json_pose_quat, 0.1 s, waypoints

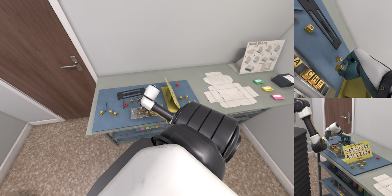R 346 -431 932, -15 -30 -94, 90 -45 0, 4, tips 15 32 125, 16 58 126, 6 44 66, -10 41 58, -21 40 53. Base. Head -46 53. Camera 42 -58 1548, 42 -43 -80, -72 -70 0
{"arm": {"position": [0.346, -0.431, 0.932], "rotation": [0.089, 0.837, 0.519, -0.147], "gripper": 0.004, "thumb": [0.015, 0.032, 0.125], "index": [0.016, 0.058, 0.126], "middle": [0.006, 0.044, 0.066], "ring": [-0.010, 0.041, 0.058], "little": [-0.021, 0.040, 0.053]}, "base": [0.000, 0.000, 0.000], "head": [-0.800, 0.921]}

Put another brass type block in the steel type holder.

{"arm": {"position": [0.389, -0.423, 0.942], "rotation": [0.132, 0.628, 0.759, -0.111], "gripper": 0.000, "thumb": [0.016, 0.046, 0.120], "index": [0.018, 0.044, 0.121], "middle": [0.006, 0.044, 0.064], "ring": [-0.010, 0.042, 0.056], "little": [-0.021, 0.042, 0.051]}, "base": [0.001, 0.000, 0.000], "head": [-0.797, 0.920]}
